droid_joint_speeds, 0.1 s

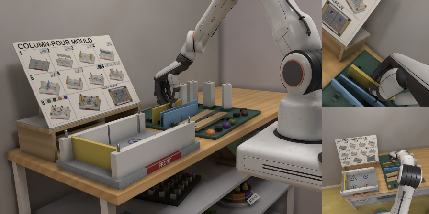R joints 25 30 99 37 29 -74, 689 -202 78, -2 0 -100, 100 8 -1, 18, tips 21 47 176, 30 86 178, 6 86 178, -18 87 172, -39 90 155. Torso joints 572. Base. Camera -218 1007 426, 60 -77 -23, -79 -61 -4

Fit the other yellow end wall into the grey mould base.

[-0.01, 0.01, 0.00, 0.01, -0.01, 0.00, 0.87, 0.000, 0.000, 0.000, 0.000, 0.000, 0.000, 0.000, 0.000, 0.000, 0.000, 0.000, 0.000, 0.000, 0.000, 0.000, 0.000, 0.000, 0.000, 0.00]
